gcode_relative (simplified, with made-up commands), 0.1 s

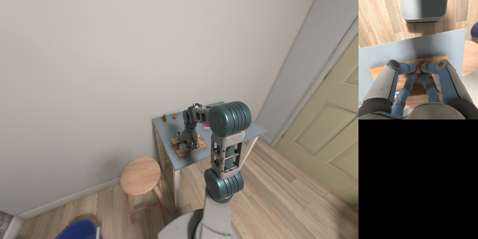R 509 -67 41, 0 0 -100, 73 68 0, 24, tips 0 -22 157, 22 0 157, 0 22 157, -22 0 157. Base. Camera 23 139 671, 76 -22 -60, -28 -96 0

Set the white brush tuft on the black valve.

G91 G1 X0.0 Y0.0 Z0.0 A0.0 B0.0 C0.0 S18.0
M100 (thumb) 0.0 2.7 0.1
M100 (index) -2.7 0.0 0.0
M100 (middle) 0.0 -2.3 0.0
M100 (ring) 2.3 0.0 0.0
